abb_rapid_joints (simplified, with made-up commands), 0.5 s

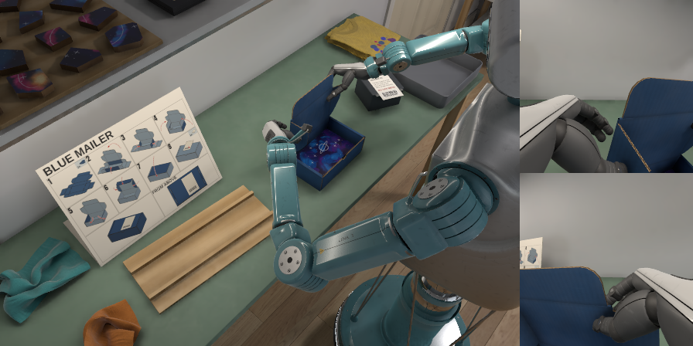R joints 59 60 -75 107 54 -19 81, 528 -160 947, 7 79 -61, 100 -9 0, 0, tips 15 41 124, 24 52 125, 2 53 125. L joints 45 32 -54 97 52 -36 62, 535 20 927, -6 -78 -62, -100 7 1, 42, tips 14 -18 125, 21 -75 126, 4 -75 125. Torso joints 323. Base. Camera 36 785 1856, 39 -50 -77, -78 -63 1
T_ROB_R: MoveAbsJ [59.1,60.4,-74.7,106.8,53.8,-18.5,80.5], v10, fine, tool0;
T_ROB_R: g_MoveTo 0.0;
T_ROB_R: Set_thumb [15.4,40.9,124.2];
T_ROB_R: Set_index [23.9,52.2,124.9];
T_ROB_R: Set_middle [2.5,53.1,124.8];
T_ROB_L: MoveAbsJ [45.1,32.4,-53.7,97.2,51.8,-36.4,61.9], v10, fine, tool0;
T_ROB_L: g_MoveTo 42.0;
T_ROB_L: Set_thumb [13.9,-18.0,124.7];
T_ROB_L: Set_index [21.3,-74.9,125.7];
T_ROB_L: Set_middle [4.2,-75.2,125.5];
Set_torso [322.6];
Set_base [0.0,0.0,0.0];

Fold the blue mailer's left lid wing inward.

T_ROB_R: MoveAbsJ [59.0,60.3,-74.6,106.8,53.7,-18.6,80.7], v10, fine, tool0;
T_ROB_R: Set_thumb [15.4,39.2,124.5];
T_ROB_R: Set_index [24.4,54.2,125.0];
T_ROB_R: Set_middle [2.5,54.9,125.1];
T_ROB_L: MoveAbsJ [44.4,31.7,-53.4,97.9,49.8,-37.0,63.3], v20, fine, tool0;
T_ROB_L: g_MoveTo 13.3;
T_ROB_L: Set_thumb [15.2,-33.4,124.8];
T_ROB_L: Set_index [21.4,-60.0,125.8];
T_ROB_L: Set_middle [4.2,-59.7,125.6];
Set_base [-0.2,0.0,0.0];
